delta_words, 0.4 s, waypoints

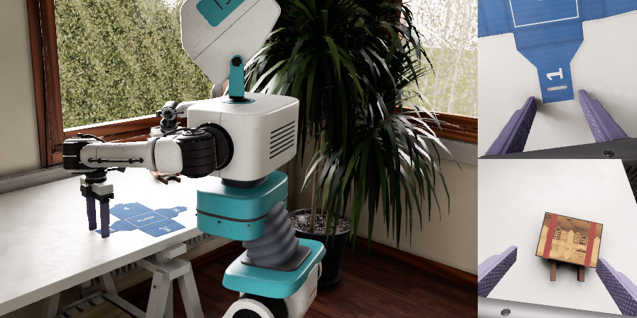R -295 615 2049, -17 93 34, 89 0 45, 128. L -429 683 1526, 0 100 0, 69 0 -72, 68. Base. Camera 695, 1 28 96, 100 -2 0

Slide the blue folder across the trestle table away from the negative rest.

R left 1 up 1 away 55 tipaway 2 cw 3 tipleft 1 L down 3 tipaway 0 close 1 B500500500
